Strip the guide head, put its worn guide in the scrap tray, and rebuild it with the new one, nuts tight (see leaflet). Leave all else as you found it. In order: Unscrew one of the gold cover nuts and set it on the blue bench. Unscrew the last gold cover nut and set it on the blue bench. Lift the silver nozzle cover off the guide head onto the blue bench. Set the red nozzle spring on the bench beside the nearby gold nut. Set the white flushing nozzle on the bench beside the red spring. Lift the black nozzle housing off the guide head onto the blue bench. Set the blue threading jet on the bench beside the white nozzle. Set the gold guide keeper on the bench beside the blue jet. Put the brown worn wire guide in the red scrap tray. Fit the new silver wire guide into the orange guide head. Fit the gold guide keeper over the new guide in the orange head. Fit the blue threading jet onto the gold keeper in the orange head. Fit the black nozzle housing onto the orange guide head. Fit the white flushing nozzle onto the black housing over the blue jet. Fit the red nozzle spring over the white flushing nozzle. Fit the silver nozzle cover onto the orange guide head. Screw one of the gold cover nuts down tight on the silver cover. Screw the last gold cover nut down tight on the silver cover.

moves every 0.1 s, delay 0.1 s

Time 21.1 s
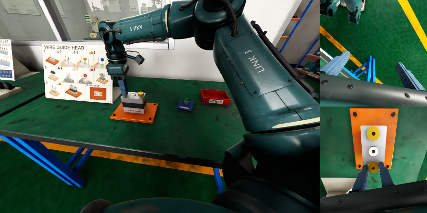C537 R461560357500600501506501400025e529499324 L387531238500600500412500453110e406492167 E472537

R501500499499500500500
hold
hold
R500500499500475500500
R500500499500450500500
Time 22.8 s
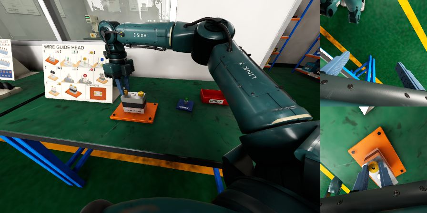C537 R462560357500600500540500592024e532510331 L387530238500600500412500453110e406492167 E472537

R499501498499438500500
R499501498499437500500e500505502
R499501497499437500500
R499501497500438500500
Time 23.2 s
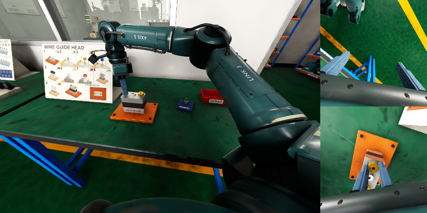C537 R462560357500600500453500588024e532513332 L387530238500600500412500453110e406492167 E472537

R499501497500438500500
R499501497499438499500
R499501497499438499500
R499501497499437499500
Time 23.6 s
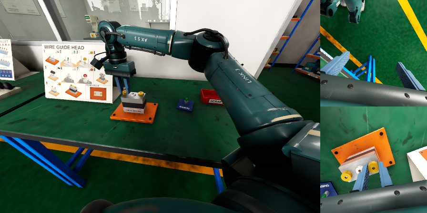C537 R462560357500600501402500519024e532516333 L387530238500600500412500453110e406492167 E472537

R499501497499437499500e499504501
R499501497499442499510
R499501497499463499508
hold
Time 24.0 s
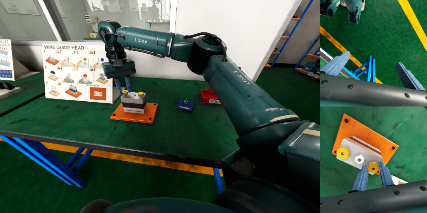C537 R461560357500600500421500439031e532518334 L387531238500600500412500453110e406492167 E472537

R500500500500498500500
R501500500500504500500
R501500500500525500500
R500500500500548500500
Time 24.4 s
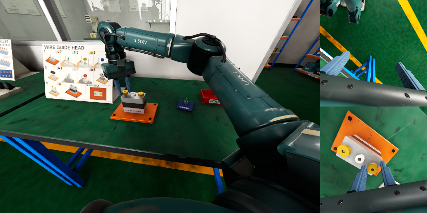C537 R462560356500600500421500439032e532518334 L387531238500600500412500453110e406492167 E472537

R500500500500559500500
R500500500500562500500e500492497
R500500501500562500500
R500499500500562500500
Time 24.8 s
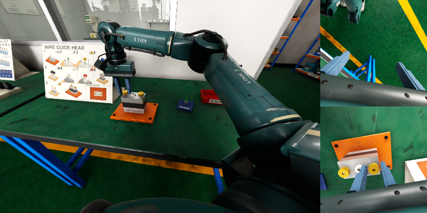C537 R462560356500600500402501519032e532516334 L387530238500600500412500453110e406492167 E472537

R500500500500562500500
R500500500500562500500
R500500500500562500500
R500500500500561500500e501491496
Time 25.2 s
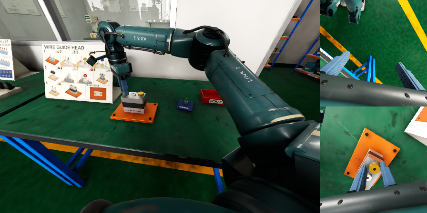C537 R461560356500600499454501589032e532514333 L387530238500600500412500453110e406492167 E472537

R500500500500561500500
R500500500500562500500
R500500501500562500500
R500500501500562500500
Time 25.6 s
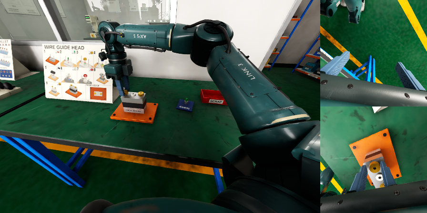C537 R461560356500600499540501591032e532511331 L387530238500600500412500453110e406492167 E472537

R500500500500562500500
R500500499500562500500e499489494
R500500500500562500500
R500499501500562500500
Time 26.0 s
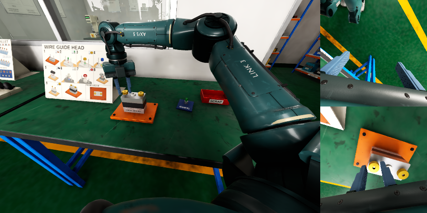C537 R461560356500600500597501525032e532507330 L387530238500600500412500453110e406492167 E472537

R500500501500562500500
R500500500500562500500
R500500500500562500500
R501500500500562500500
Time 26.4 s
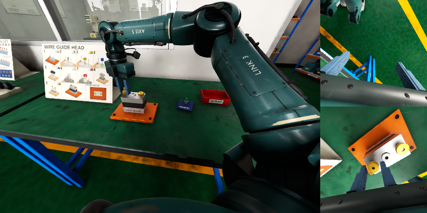C537 R461560356499600500580501440032e531504327 L387530238500600500412500453110e406492167 E472537

R501500501500561500500e495488491
R501499500500558500468
R500499500500537500500
R500500500500514500500
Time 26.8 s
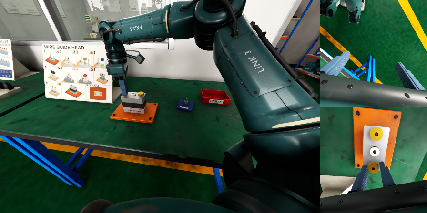C537 R462560357500600501509501400025e529499324 L387530238500600500412500453110e406492167 E472537

hold
hold
hold
R500500499499475500500
R500500499499450500500
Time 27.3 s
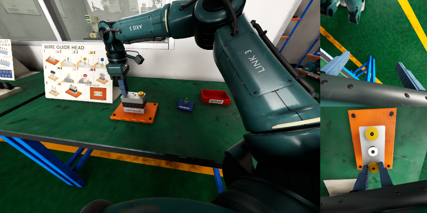C537 R461560357500600501508501400024e529499323 L387530238500600500412500453110e406492167 E472537

R500501499500439500500
R500501499500438500500
R500501498500438499500
R500501498500437499500
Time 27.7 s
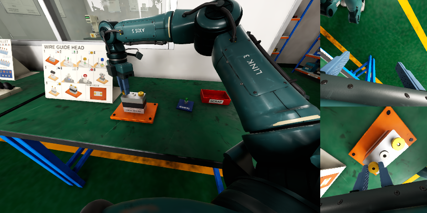C537 R462560357499600501581501441024e531503327 L387530238500600500412500453110e406492167 E472537

R500501498500437499500e501508505
R500501498499437500500
R500501498499438499500
R500501498499438499500
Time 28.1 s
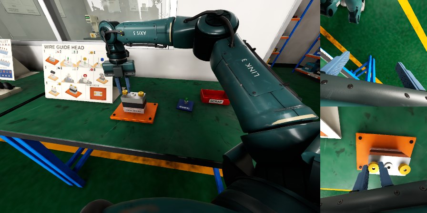C537 R462560357499600500596501526024e532506329 L387530238500600500412500453110e406492167 E472537

R500501498500437499500
R500501498500437499500e500506503
R500501498500437499500
R500501498500438499500
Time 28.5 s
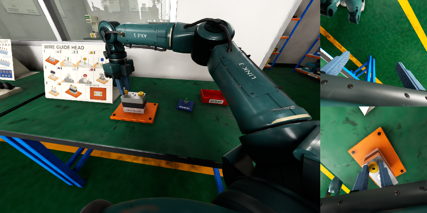C537 R461560357500600500540500592024e532510331 L387530238500600500412500453110e406492167 E472537

R500501498499438499500
R500501498499437500500
R500501498500437500500
R499501498500438500500e499504502
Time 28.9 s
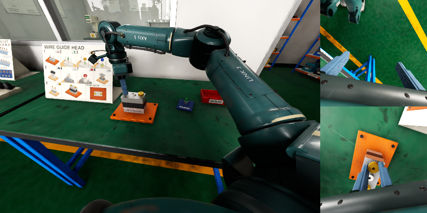C537 R462560357500600500453500588024e532514333 L387531238500600500412500453110e406492167 E472537

R499501498500438499500
R499501498500437499500
R499501498499437500500
R499501498499437500500
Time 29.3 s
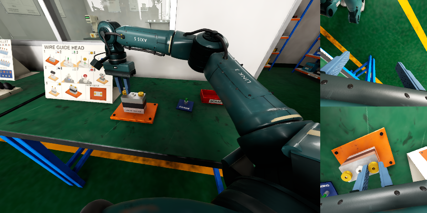C537 R462560357500600501402500519024e532516333 L387531238500600500412500453110e406492167 E472537

R499501498499437499500
R499501498499441499510e499503500
R499501498500463500508
R500500499500486500500
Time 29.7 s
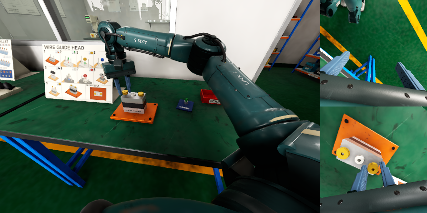C537 R461560357500600500421500439034e532518334 L387531238500600500412500453110e406492167 E472537

hold
R500500500500504500500
R500500500500525500500
R500500500500548500500
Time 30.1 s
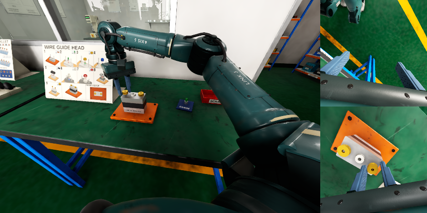C537 R461560356500600500421500439032e532518334 L387531238500600500412500453110e406492167 E472537

R500500500500560500500
R500500500500561500500
R500500500500561500500
R500500500500562500500e500492497
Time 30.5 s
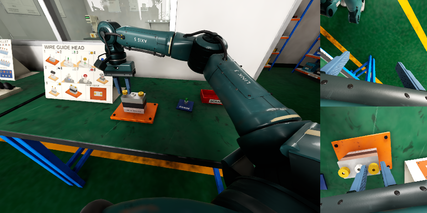C537 R461560356500600500402500519032e532517334 L387531238500600500412500453110e406492167 E472537

R500500501500562500500
R500500500500562500500
R500500500500562500500
R500500500500562500500
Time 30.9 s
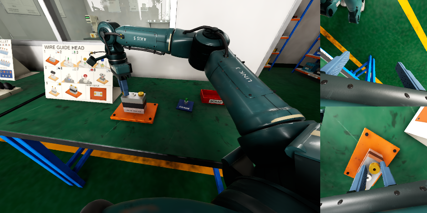C537 R461560357501600500444500583032e532514333 L387531238500600500412500453110e406492167 E472537

R500500500500562501500e501492497
R500500500500562501500
R501500501500562500500
R500500501500562500500
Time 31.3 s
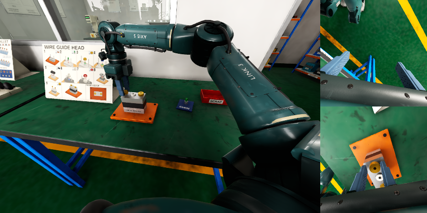C537 R461560356500600500530500595032e532511331 L387531238500600500412500453110e406492167 E472537

R500500500500561500500
R500500500500562500500e499489494
R500500500500562500500
R500499500500562500500
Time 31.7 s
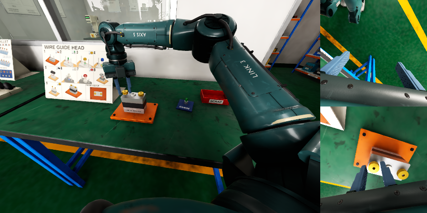C537 R461560357500600500597500526032e532508330 L387531238500600500412500453110e406492167 E472537

R500500500500562500500
R501500501500562500500
R500500500500562500500
R500500500500562500500e496489492
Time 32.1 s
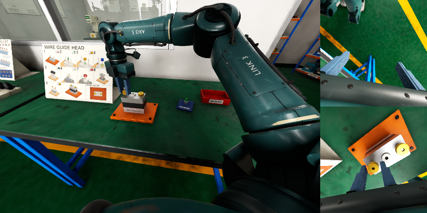C537 R461560357500600500580500440032e531504328 L387531238500600500412500453110e406492167 E472537

R500500500500562500500
R501499501500557501468
R500500500500536501500
R500500500500514500500
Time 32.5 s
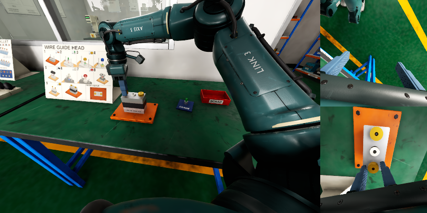C537 R462560357500600501510501400027e530500325 L387531238500600500412500453110e406492167 E472537

hold
hold
hold
R500500499499476500500
R500500499500452500500
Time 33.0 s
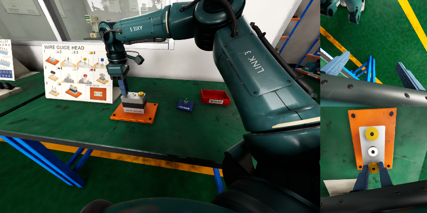C537 R461560357500600501504501400023e529499324 L387531238500600500412500453110e406492167 E472537

R500501499500440500500
R499501498500439499500
R499501498500440499500e501508505
R499501498500439500500
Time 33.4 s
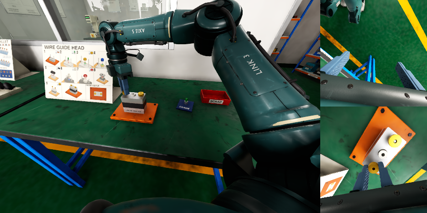C537 R462560357500600501572501430023e531503327 L387531238500600500412500453110e406492167 E472537

R499501498499439500500
R500501498499439500500
R500501498500439500500
R500501498500439499500e500507503
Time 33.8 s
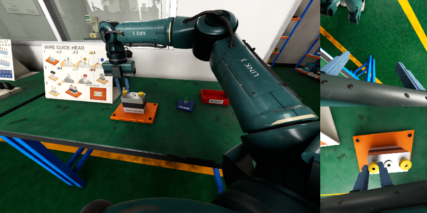C537 R461560357499600500600501510023e532507329 L387531238500600500412500453110e406492167 E472537

R500501497499440499500
R500501497499440499500
R500501497499439500500
R500501497500439500500
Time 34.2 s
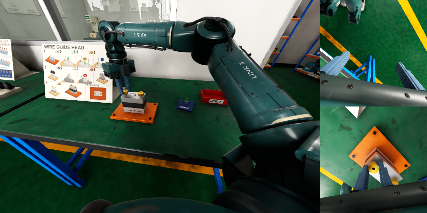C537 R462560357500600500558500582023e532510331 L387530238500600500412500453110e406492167 E472537

R500501498500439499500
R500501498499439499500e499505502
R500501498500439499500
R500501498500439500500
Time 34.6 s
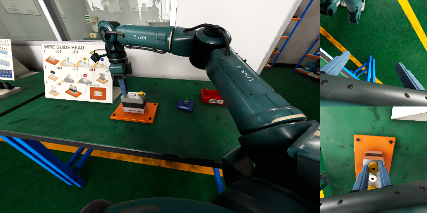C537 R462560357500600500475500597023e532513332 L387530238500600500412500453110e406492167 E472537

R500501498499439500500
R500501498499439499500
R499501498500439499500
R499501498500439500500e500503501
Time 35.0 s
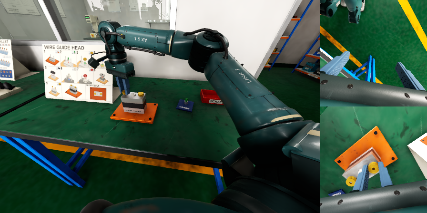C537 R462560357500600500410500543023e532516333 L387531238500600500412500453110e406492167 E472537

R499501498499439500500
R499501498499443499500
R499501498499463499500
R499501498500485500500
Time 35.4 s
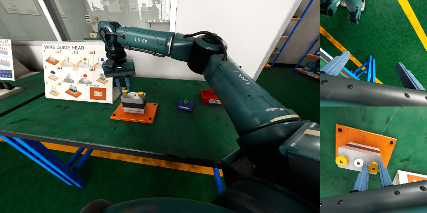C537 R462560357500600501408501461023e532517334 L387531238500600500412500453110e406492167 E472537

hold
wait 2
R499500498
R499498498
R499496498
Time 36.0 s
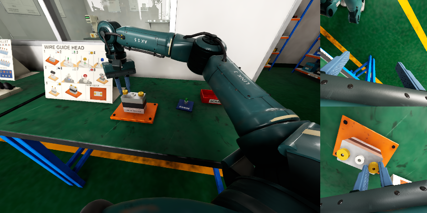C537 R462560357500600501414501449023e532518334 L387531238500600500412500453110e406492167 E472537

R499494498
R499493498
R499492498
R499493498
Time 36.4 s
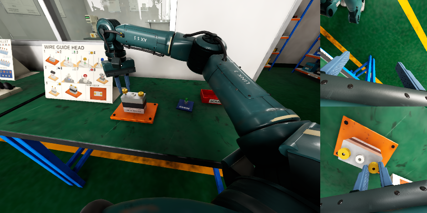C537 R462558357501600501414501449023e532517334 L387531238500600500412500453110e406492167 E472537

R500496500
hold
hold
R500499500
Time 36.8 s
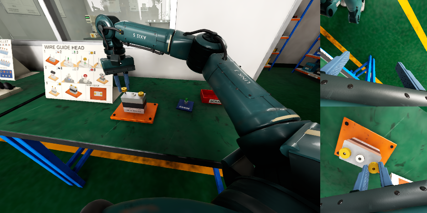C537 R461556356500600501414501449023e531516334 L387531238500600500412500453110e406492167 E472537

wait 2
R509497502
R518494504500503500500
R524493505499516500500
R526496505499532500500
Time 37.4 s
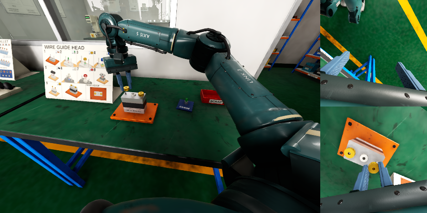C537 R465555357500600501413501450023e535516334 L387531238501600500412500453110e406492167 E472537

R526499505500547500500
R526499505500555500500e524494500
R528499505500558500500e526493498
R531500506499559500500e529495498
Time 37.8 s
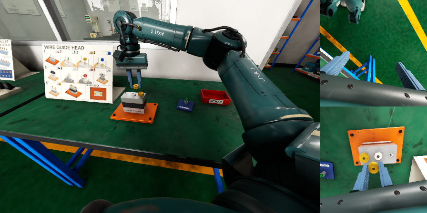C537 R476554359500600500400500509023e545514335 L387531238501600500412500453110e406492167 E472537

R533502507499560500500e530497498
R532504507500559500500e529498497
R529507506500559500500e526499496
R525510505500557500500
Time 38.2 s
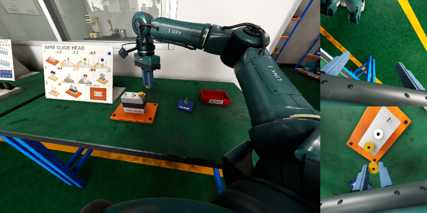C537 R487554362500600500434500575023e557513334 L387531238500600500412500453110e406492167 E472537

R524517505499548500500
R525527504500536499500
R523540504500520499500
R518548503500507500500
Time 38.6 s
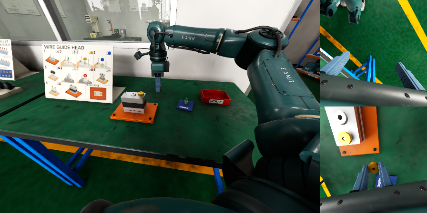C537 R500562364500600500508500600023e567515333 L387530238501600500412500453110e406492167 E472537

R511548502
R505541501e506513502
R502528500500500500500
R501516500
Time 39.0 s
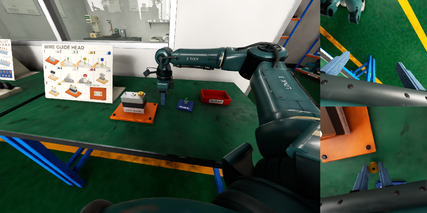C537 R505581365500600500514500599023e573523333 L387530238500600500412500453110e406492167 E472537

R500507500
R500503500500500500519
hold
hold
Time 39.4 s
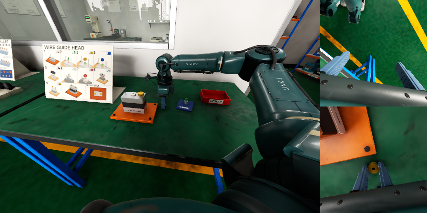C537 R505585365500600500514500599027e573524334 L387530238500600500412500453110e406492167 E472537

hold
hold
hold
R499482500
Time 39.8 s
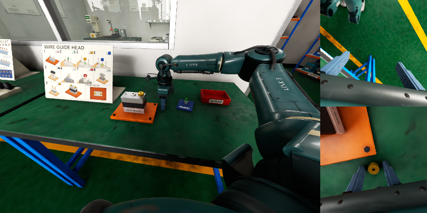C537 R505585365500600500514500599042e573524334 L387530238500600500412500453110e406492167 E472537

R498463500
R494449498
R491448496500502500500
R489455495500513500500
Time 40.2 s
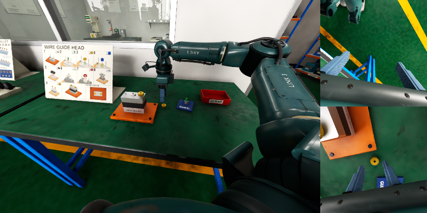C537 R504572365500600500514500599042e572520333 L387530238500600500412500453110e406492167 E472537

R487465495500526500500e486479496
R487477495500541499500e486481496
R488485495500553499500e488484496
R489491495500558500500e490487496
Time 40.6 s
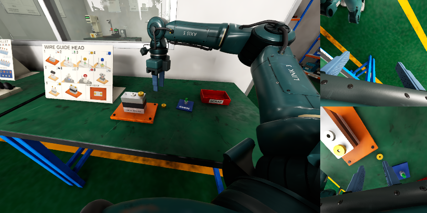C537 R498556362500600500556500583042e567511331 L387531238500600500412500453110e406492167 E472537

R488493495500559500500e489487496
R485495494500559500500e487488497
R483497494500559500500e486488496
R484500494500559500500e486488496
